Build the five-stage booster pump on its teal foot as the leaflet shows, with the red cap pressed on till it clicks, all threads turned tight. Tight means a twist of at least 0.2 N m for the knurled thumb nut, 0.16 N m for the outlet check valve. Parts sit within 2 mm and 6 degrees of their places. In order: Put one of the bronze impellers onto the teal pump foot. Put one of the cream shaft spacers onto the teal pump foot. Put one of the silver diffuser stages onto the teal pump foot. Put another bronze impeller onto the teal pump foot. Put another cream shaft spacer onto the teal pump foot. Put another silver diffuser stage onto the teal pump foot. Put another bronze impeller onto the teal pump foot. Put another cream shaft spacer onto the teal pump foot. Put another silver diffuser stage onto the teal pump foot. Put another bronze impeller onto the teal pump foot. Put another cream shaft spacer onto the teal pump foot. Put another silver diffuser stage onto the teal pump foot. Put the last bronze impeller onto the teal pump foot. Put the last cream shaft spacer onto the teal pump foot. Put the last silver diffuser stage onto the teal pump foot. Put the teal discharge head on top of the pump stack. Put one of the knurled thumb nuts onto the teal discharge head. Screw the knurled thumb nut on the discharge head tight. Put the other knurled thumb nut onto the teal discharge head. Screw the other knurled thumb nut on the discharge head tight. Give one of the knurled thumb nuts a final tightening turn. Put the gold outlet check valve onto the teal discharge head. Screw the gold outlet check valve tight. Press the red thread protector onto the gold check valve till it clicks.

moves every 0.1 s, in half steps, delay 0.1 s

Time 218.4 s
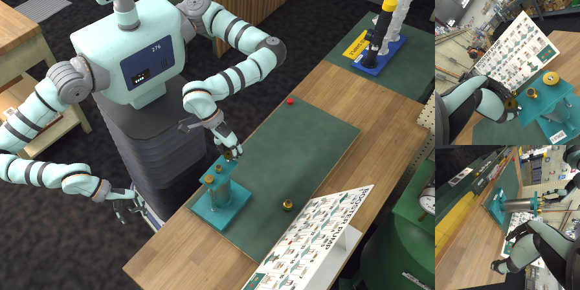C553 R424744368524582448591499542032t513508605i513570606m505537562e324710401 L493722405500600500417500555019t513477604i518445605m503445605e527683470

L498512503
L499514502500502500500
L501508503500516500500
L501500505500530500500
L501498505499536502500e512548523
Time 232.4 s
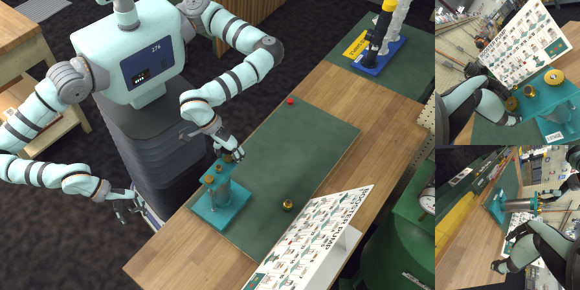C553 R424744368524582448591499542032t513508605i513570606m505537562e324710401 L493726405500600500409500541039t513487605i517435605m503435605e525680468

hold
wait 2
Lt500497500i500503500m501503500
L499496502t500494500i500505500m501505500
Lm500505500
Lt500495500i500505500m500505500
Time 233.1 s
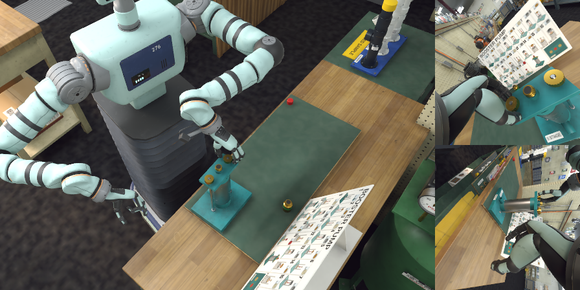C553 R424744368524582448591499542032t513508605i513570606m505537562e324710401 L492726405500600500409500542032t513484605i517438605m504439605e525680467

Lt500495499i500505500m500505500
Lt500495499i500505500m500505500
Lt500495500i501500500m500505500
Lt500499500i500499500m500503500
Lt501489497i500509497m500503498
L500498504500504500500t502479492i499516495m500507496
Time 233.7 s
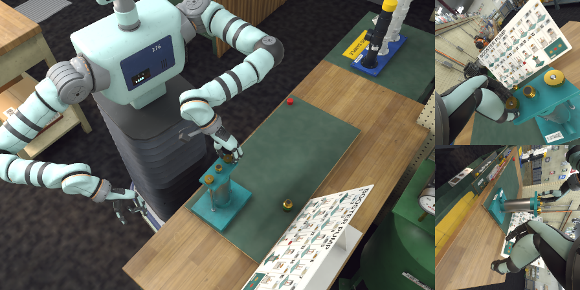C553 R424744368524582448591499542032t513508605i513570606m505537562e324710401 L493726405500600500409500542022t513478605i518442606m503445606e525680467

L500498504500520500500t501481493m500507497
L500496504500540500500t501479492i499516495m500508497
L500498504500564500500t501479492
L502498504499582502500t501477491i499517494
L502496504499588502500t502474489i499519493m501510496
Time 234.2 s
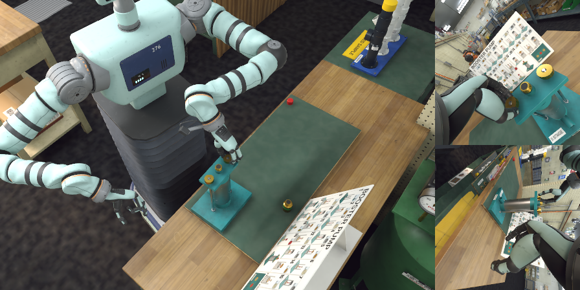C553 R424744367525582448591499542032t513508605i513570606m505537562e324710401 L492726405500600501425500567018t514475604i518443605m503445605e529689473

L501496503498590499500t502471487i499521492m501511496
L501498503498592499500i500522492
L501496503499592502500e510542538
L501496503499592502500t502471486i499521492
L501496503499592502500
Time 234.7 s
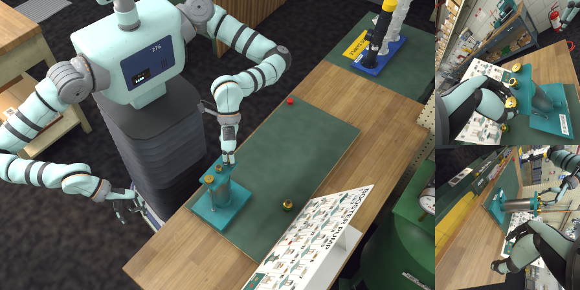C553 R424744368525582448591499542032t513508605i513570606m505537562e324710401 L493726405501600501492499600017t513475604i520445605m502446605e534705486

L501496503499590502500e491514495
L502496501500590500500
L500496500500592500500
L499496502499588502500
L499496502498572499500
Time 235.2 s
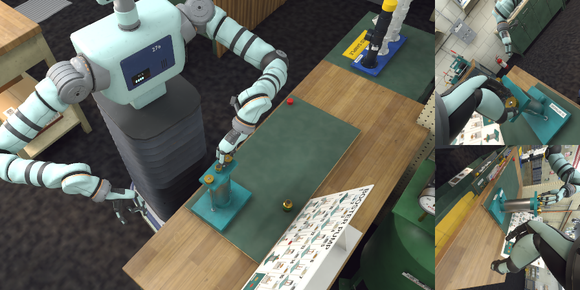C553 R424744368524582448591499542032t513508605i513570606m505537562e324710401 L493726405500600501576500564017t513475604i519445605m502447605e532707483

L498496503499554497500
L498496503501530498500
hold
hold
L493496508t500478492i498517494m501507497
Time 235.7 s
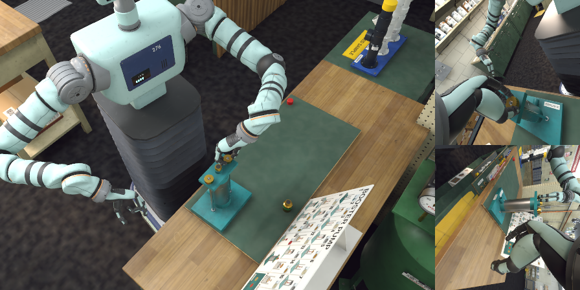C553 R424744367524582448591499542032t513508605i513570606m505537562e324710401 L493726405499600500596501529016t515475603i519444605m502447605e529704477

L488496509t500492498i499506499m501502499
Lt501500500i500499500m500499500
L492496509500498500500t502500499i501497500m500498500
L493496508500480500500t502499499i501496500m500498500
L497496505501456498500t501499499i500496500m500498500e510516522
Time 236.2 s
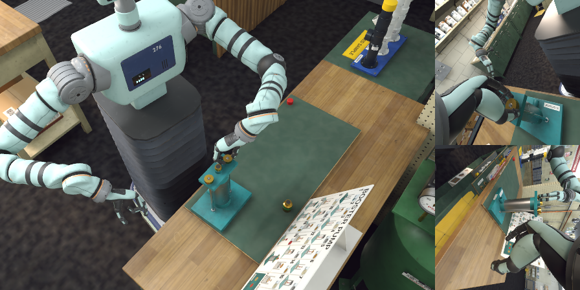C553 R424744367524582448591499542032t513508605i513570606m505537562e324710401 L492726405499600500596501529021t514479604i519444605m502446605e529704477

L501498503501430498500t500503500i500494500m500494500
L502500501500410500500t500506500i499493500m500489500
L504500500500402500500t499506500i499496500m500488500e521504536
L504500498500400500500t499504500m500488500
L503502495500398500500m499490500e509484505
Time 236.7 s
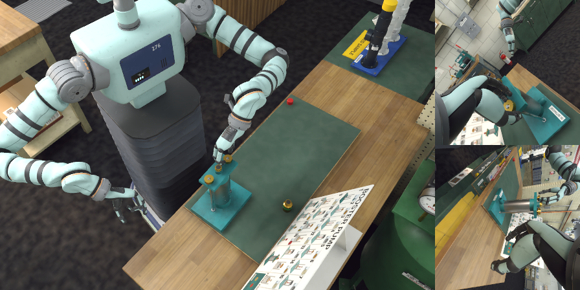C553 R423744368525582448591499542032t513508605i513570606m505537562e324710401 L491726407500600500557500582034t514484604i518436605m504440605e534707486

L499500497500398500500m499496500
L496496502500400500500m500503500
L496494507498404499500
L499494506498422499500e482464456
L502496504499444497500m500502500
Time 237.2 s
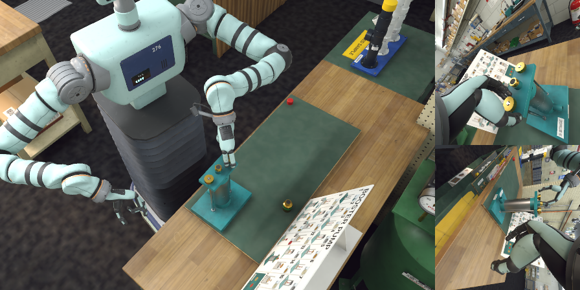C553 R424744367524582448591499542032t513508605i513570606m505537562e324710401 L491726406499600500466500594038t513486604i518436605m503434605e534698482

L501498503501468498500
hold
hold
hold
hold
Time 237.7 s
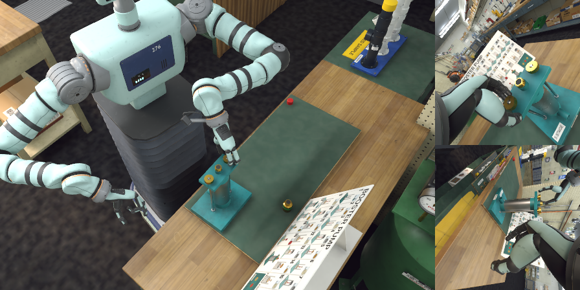C553 R424744367524582448591499542032t513508605i513570606m505537562e324710401 L491726406500600500442500582038t513486604i518436605m503436605e531694477

L501496503
hold
hold
L504498500t499498500i500502500m500502500
L508498498t499496500i500505500m500504500
hold
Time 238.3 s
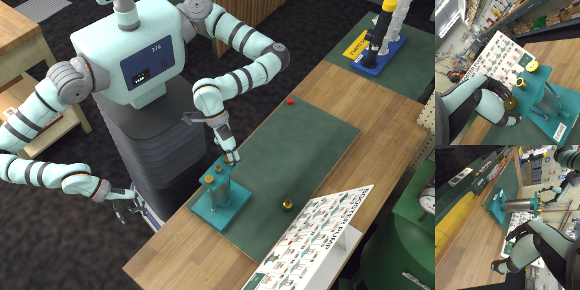C553 R424744368524582448591499542032t513508605i513570606m505537562e324710401 L492726405500600500442500582036t513485604i518437605m503437605e531694477

Lt500496500i500505500m500504500
Li500504500m500504500
Lt500497501i500505500m500504501
Lt500497501i500499500m500504501
Lt500496500m500504500
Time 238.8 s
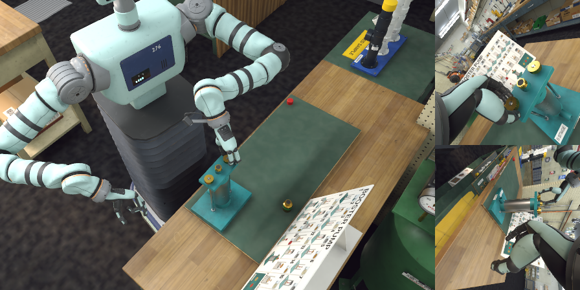C553 R424744368524582448591499542032t513508605i513570606m505537562e324710401 L492726405500600500442500582026t513481604i518442606m503442605e531694477

Lt500495500m500506500
L500496504500502500500t500495500m500501500
L501496503500516500500t500499500i500501500m500501499
L501498503500530500500t501488496i499509498m500505497
L502498504499536502500t502477491i499516495m501510496
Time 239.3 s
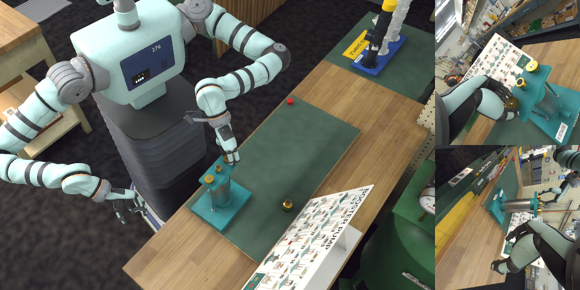C553 R424744368524582448591499542032t513508605i513570606m505537562e324710401 L492726405500600500449500586022t513477605i518441605m503444606e532695478

L502496504499536502500t501477491i499515495
L501496503500536500500t500477490i499516495m501510496
L501496503498534499500t498477491
L501496503498522499500t498474489i500517494m500511496
L499496502500508500500t497471487i500519493
